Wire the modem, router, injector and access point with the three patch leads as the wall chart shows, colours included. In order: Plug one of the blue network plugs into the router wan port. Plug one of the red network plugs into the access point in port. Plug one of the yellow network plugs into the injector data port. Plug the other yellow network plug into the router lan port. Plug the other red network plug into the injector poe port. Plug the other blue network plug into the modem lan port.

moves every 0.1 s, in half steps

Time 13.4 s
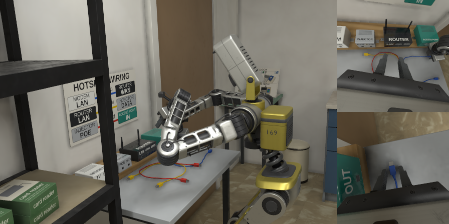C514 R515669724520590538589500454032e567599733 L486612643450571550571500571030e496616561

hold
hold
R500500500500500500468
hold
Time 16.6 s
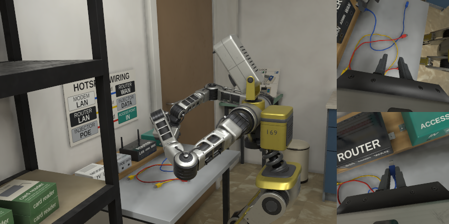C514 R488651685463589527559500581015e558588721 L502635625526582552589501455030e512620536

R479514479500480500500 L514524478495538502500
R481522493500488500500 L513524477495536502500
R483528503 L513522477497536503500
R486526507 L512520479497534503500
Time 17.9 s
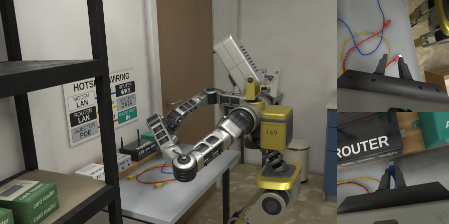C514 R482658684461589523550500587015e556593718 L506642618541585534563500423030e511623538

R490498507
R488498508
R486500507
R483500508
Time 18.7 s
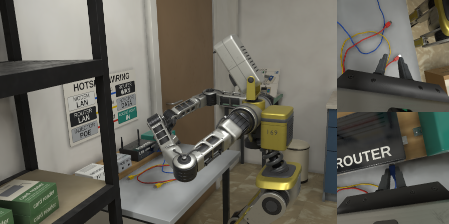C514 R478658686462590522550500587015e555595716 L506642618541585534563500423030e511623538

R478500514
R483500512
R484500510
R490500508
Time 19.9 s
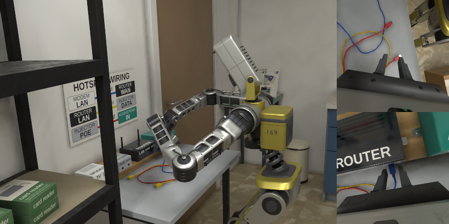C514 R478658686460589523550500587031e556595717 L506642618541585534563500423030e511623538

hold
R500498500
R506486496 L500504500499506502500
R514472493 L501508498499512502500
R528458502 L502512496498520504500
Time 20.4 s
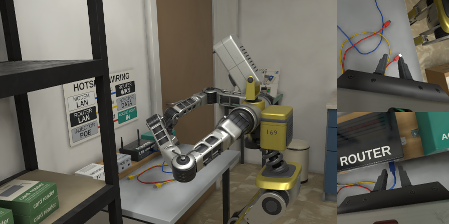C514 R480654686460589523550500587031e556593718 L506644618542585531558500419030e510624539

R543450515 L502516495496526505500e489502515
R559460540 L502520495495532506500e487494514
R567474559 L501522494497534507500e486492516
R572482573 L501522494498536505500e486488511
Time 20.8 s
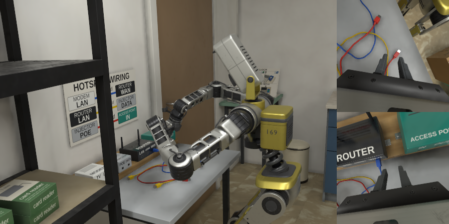C514 R493646695460589523550501587031e565586729 L506648616544588518537500407030e508623543

R574486578 L501522494497534507500e486488511
R573486580 L501522494498534508500e489490510
R573486580 L501522494498534508500e491492511
R573486580 L501522494499534506500e491492509
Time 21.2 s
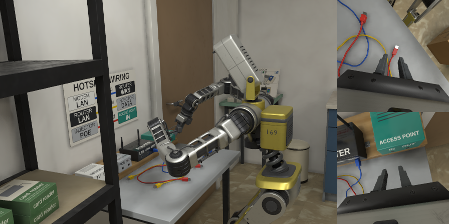C514 R509643712460589522550501587031e584584744 L506653615542591505512500401030e505621545

R573488580 L501520494499532506500e490486507
R573488580 L500514496499524506500e492490507
R574486578 L499508497500514504500e497492503
R572486577
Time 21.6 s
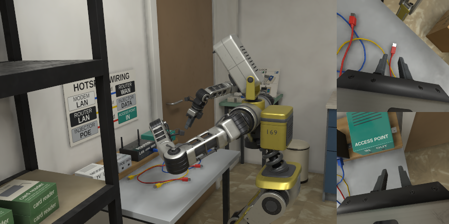C514 R525640729460589522550501587031e606586752 L506656614539592499497500400030e504619546

R572486577 L500502500500502500500
R569488575
R565488569501500498500
R548490553
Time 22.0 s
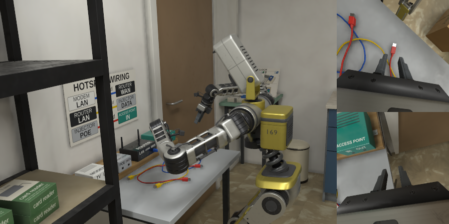C514 R539637745460589523550500587031e628590754 L507656614540592499496500400030e503619547

R531494534
R515498516
hold
R500500500
hold
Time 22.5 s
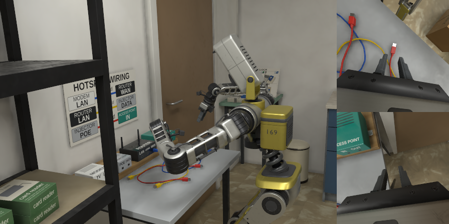C514 R542636748460589523550500587031e634592753 L506656614540592499496500400030e503619547

L501502498
L509512500
L516524499
L525538498
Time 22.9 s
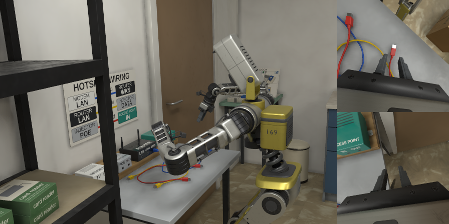C514 R542636748461589523550500587031e634592753 L508658614539592499496500400030e504620546

L529548498
L521546498
L509538500
L503524499
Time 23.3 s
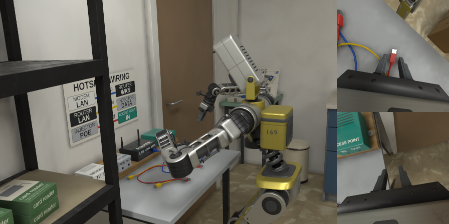C514 R542636748461589523550500587031e634592753 L513669614540592499496500400030e506622544

L500512500
L500504500
L500502500
L500500500500500500470
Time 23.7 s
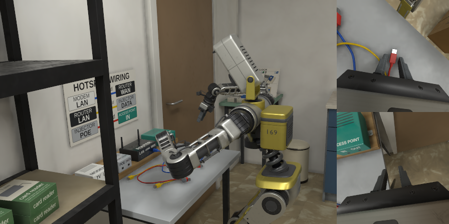C514 R542636748461589523550500587031e634592753 L513669614540592499496500400030e506623544

L500500500
hold
hold
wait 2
L500490500500498500500
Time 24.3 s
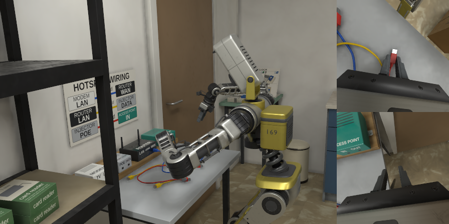C514 R542636748461589523550500587031e634592753 L513670614540592499496500400015e506623544

L500478500500494500500
L500462504500488500500
L499450511500482500500
L499450522500476500500
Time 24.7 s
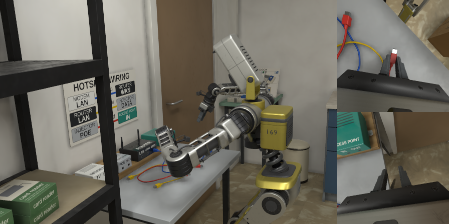C514 R542636748461589523550500587031e634592753 L513663614539592501503500400015e506620544

L497458530498468499500
L497464536499464497500
L497466540501462498500
L496468542502462501500
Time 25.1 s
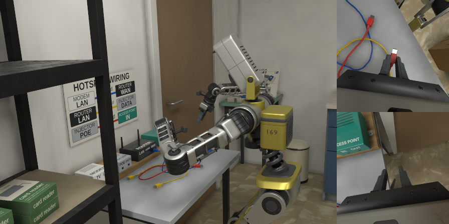C514 R542636748461589523550500587031e634592753 L512654621539592510527499404015e504620547

L496470542500462500500
L497478545500462500500
L497486549501462498500
L497494554503462499500
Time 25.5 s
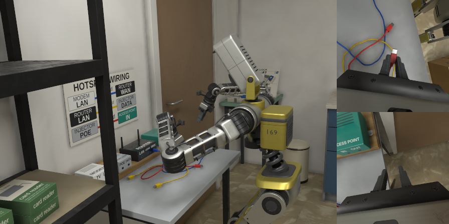C514 R542636748461589523550500587031e634592753 L511649631534592521553499415015e501620552

L497498556502462501500
L497500556500464500500
L497502556500462500500
L495502555500462500500
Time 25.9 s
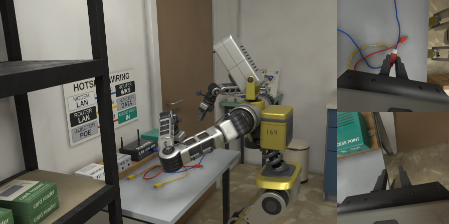C514 R542636748461589523550500587031e634592753 L511649644526591531577499436015e498622559

L495502555502462501500
L495502555502462501500e489500534
L497500556502462501500
L495500555500462500500
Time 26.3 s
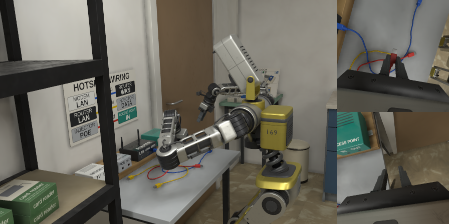C514 R542636748461589523550500587031e634592753 L510649655518591537590500457015e496622568

L496502553500462500500
L496502553502462501500
L496502553502462501500
L496500553500462500500
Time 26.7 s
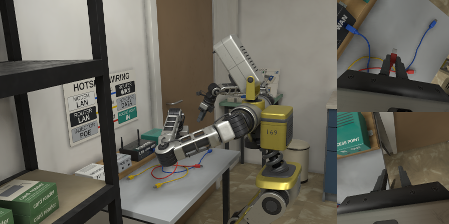C514 R542636748461589523550500587031e634592753 L509649668505591541599500488015e494624578

L496500553500462500500
L494500552502462501500
L494502552502462501500
L496502553502462501500
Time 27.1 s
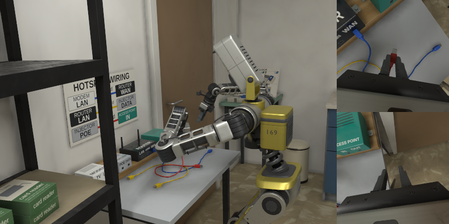C514 R542636748461589523550500587031e634592753 L507650679493591541599500516015e495624591

L496500551502462501500
L495500550500462500500
L495502550500462500500
L496502551502462501500
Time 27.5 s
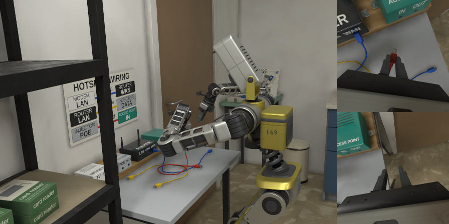C514 R542636748461589523550500587031e634592753 L506650691482591537590500544015e497623604

L496500551502462501500
L495500550502462501500
L495502548500462500500
L497502549500464500500
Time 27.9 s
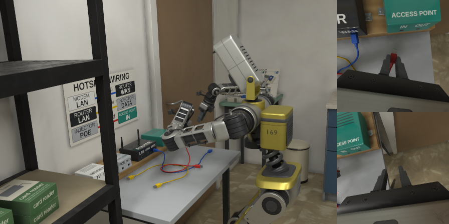C514 R542636748461589523550500587031e634592753 L505650702472591531574500568015e502621618

L497500549501464503500
L496502547501466503500
L494506541502470501500
L490514531500480500500
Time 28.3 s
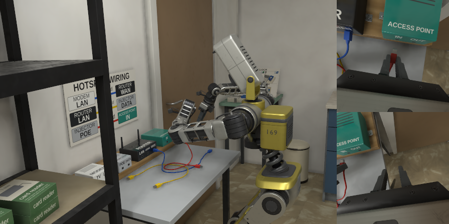C514 R542636748461589523550500587031e634592753 L504651712464590523554500584015e509618630

L488522521500488500500
L487526514
L488528508
L491520505
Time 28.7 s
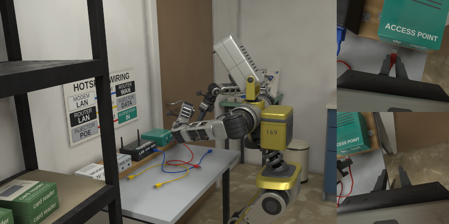C514 R542636748461589523550500587031e634592753 L502656715463590521550500587015e512619633

L495512502
L497506501
L497504501
hold
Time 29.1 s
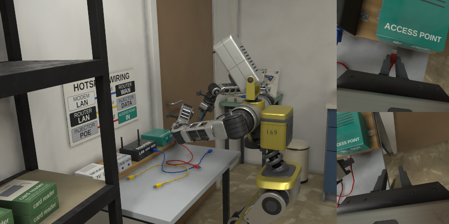C514 R542636748461589523550500587031e634592753 L501658715463590521550500587015e512620633

hold
hold
hold
hold
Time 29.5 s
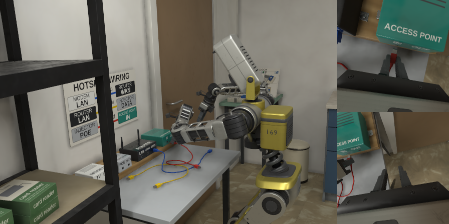C514 R542636748461589523550500587031e634592753 L501658715463590521550500587015e512620633

hold
hold
L497500503
L490498507
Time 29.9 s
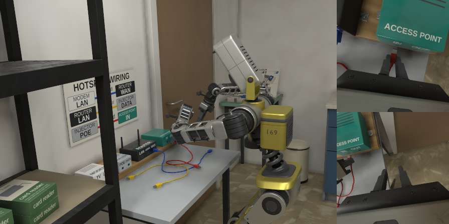C514 R542636748461589523550500587031e634592753 L500658716463590521550500587015e512620633

L488498508
L486500507
L483500508
L482500510502500501500
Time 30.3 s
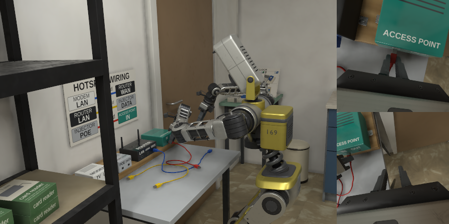C514 R542636748461589523550500587031e634592753 L498658717463591521550500587015e513619634

L482500510
L482500511
L479500512
L476500513
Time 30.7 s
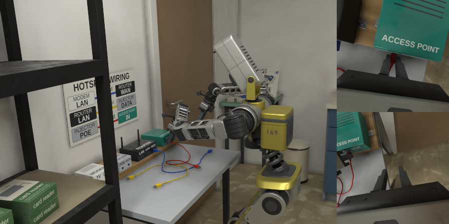C514 R542636747460589523550500587031e634592753 L495658719464591521550500587015e514617636

L482500510502500505500
L483500508504500506500
L489500506
L495500502
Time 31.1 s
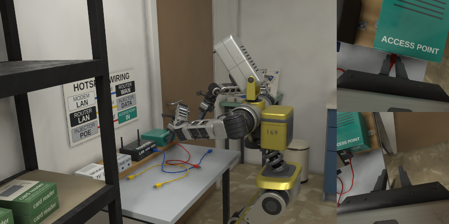C514 R542636747460589523550500587031e634592753 L495658719463591520550501587015e514617636

L501500498
L503500497502500501500
L506500496
hold
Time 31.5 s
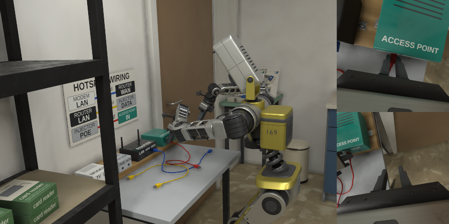C514 R542636748461589523550500587031e633592754 L495658719462590522550500587015e513618635

hold
hold
hold
L506498496498500499516
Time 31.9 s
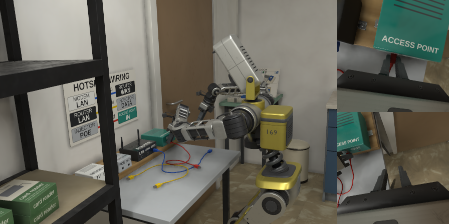C514 R542637748461589523550500587031e634592753 L495658719462590522550500587015e513618635

hold
hold
hold
hold
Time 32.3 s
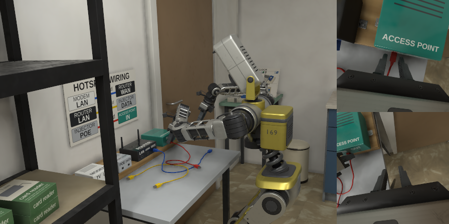C514 R542636748461589523550500587031e634592753 L496658718462590521550500587031e513618635

L505488498
L510474493
L509460480500494500500
L506456463500488500500
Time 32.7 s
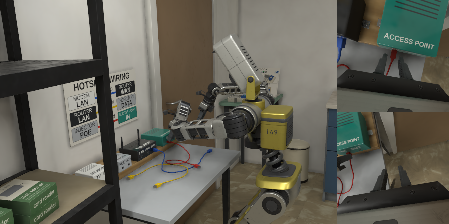C514 R542636748461589523550500587031e634592753 L498653716462590521548500588031e512616634

L490468445500480500500e468488468
L474486431500472500500e464492459
L463498422499466497500e461488451
L460504420499462497500e462488448
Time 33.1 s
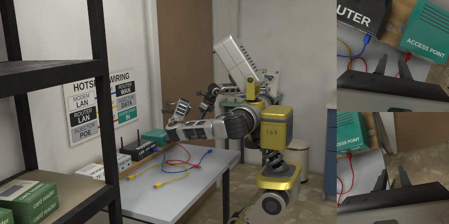C514 R542636748461589523550500587031e634592753 L495649704459590515534500594031e504614625

Re501492498 L458506419498462499500e465484447
L459506417498462499500e467482443
L459502417500462500500e469472444
L459504417500462500500e472472441
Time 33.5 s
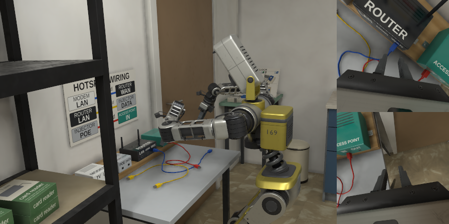C514 R542636748460589523550500587031e634591753 L484650684457590502503499600031e497610613

L459504417498464499500e476468443
L460506418498464499500e480472447
L460506418498462499500e484478444
L460504418500462500500e486478443
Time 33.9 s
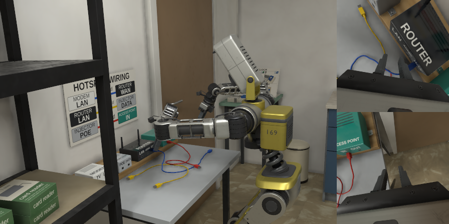C514 R542637748461589523550500587031e634591753 L476651666459590489475500597031e492604600

L460502418500464500500e490488445
L462504419498464499500e493498448
L461506421498462499500e495484449
L461506421500462500500e496484450
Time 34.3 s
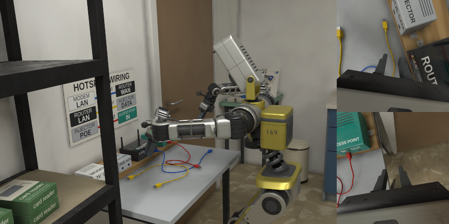C514 R542637748461589523550500587031e634591753 L467652649463590478449500586031e491602589

L461502421500464500500e499494449
L464506420500464500500e501502450
L467510432500470500500e502500457
L473514448500478500500e503504470
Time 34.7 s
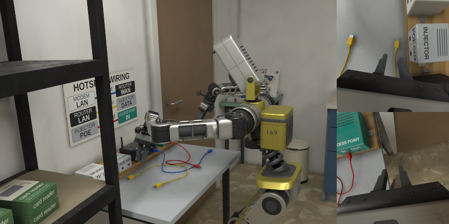C514 R542636748461589523550500587031e634591753 L459653632470591470429500570031e491601578

L483514470500488500500
L491514485
hold
hold
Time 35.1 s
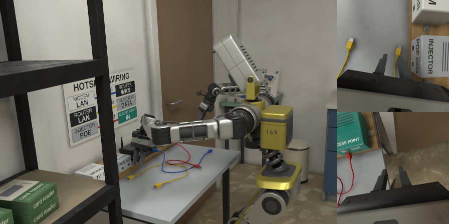C514 R542636748461589523550500587031e634591753 L457656628472591468425500566031e491602576

L500500500
hold
hold
L494512493500498500514
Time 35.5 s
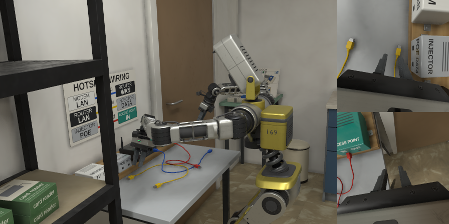C514 R542636748461589523550500587031e634591753 L457656628472591468425500566031e491602576

L488524488500498500538
L484540482
L483550479
L490546484500498500500
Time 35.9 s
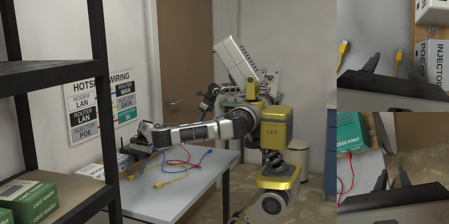C514 R542636748461589523550500587031e634591753 L454662625472591468425500566069e491605574

L494536493
L498524499
L500514500500500500503
hold
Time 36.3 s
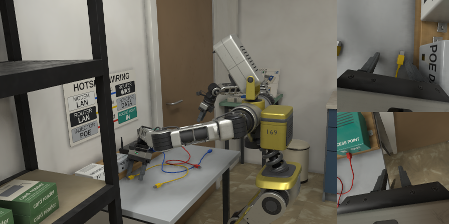C514 R542636748461589523550500587031e634591753 L453669623472591468424500565071e492608574

hold
L499500502500500500460
L499500502500500500460
L500500500500500500460
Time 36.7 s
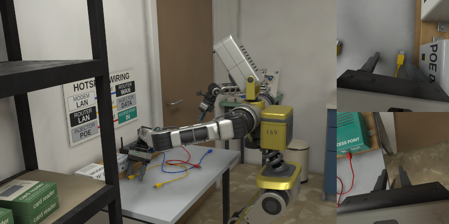C514 R542636748461589523550500587031e634591753 L453670624472590468424500565072e492608574

hold
hold
hold
L500500500500500500460
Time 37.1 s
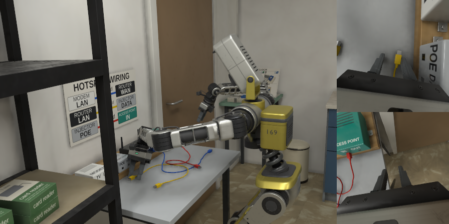C514 R542636748461589523550500587031e634591753 L453669623472590468424500565032e492608574

L500500500500500500468
hold
hold
hold
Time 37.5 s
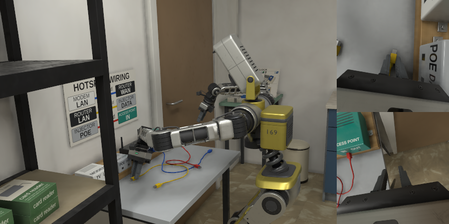C514 R542636748461589523550500587031e634591753 L453669623472590468424500565015e492608574

hold
L500490500500506500500
L500476500500514500500
L502462501500524500500
